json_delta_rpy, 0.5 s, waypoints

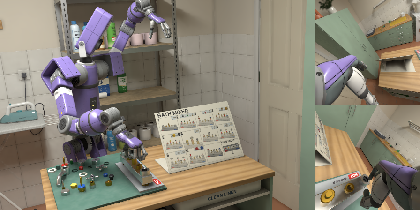R 591 -339 125, 0 -1 -100, 100 3 0, 19, tips 17 23 106, 17 71 108, 6 44 71, -10 40 63. L 349 279 616, 0 0 -100, -100 0 0, 96, tips 15 12 123, 21 -106 124, 4 -106 125, -13 -107 122. Base. Camera 1442 -1405 704, -54 81 -24, 84 54 -7

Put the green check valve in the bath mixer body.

{"right": {"position": {"x": -108.1, "y": -0.5, "z": 50.3}, "rotation": {"roll": 0.5, "pitch": 0.4, "yaw": 11.4}, "thumb": {"thumb_x": -0.1, "thumb_y": 0.1, "thumb_z": 0.0}, "index": {"index_x": -0.2, "index_y": 0.0, "index_z": -0.1}, "middle": {"middle_x": 0.0, "middle_y": -0.2, "middle_z": 2.8}, "ring": {"ring_x": 0.0, "ring_y": 0.3, "ring_z": 1.7}}, "left": {"position": {"x": -0.3, "y": 0.1, "z": 0.1}}, "base": {"forward": 0.0, "left": 0.2, "turn_left": 0.0}}
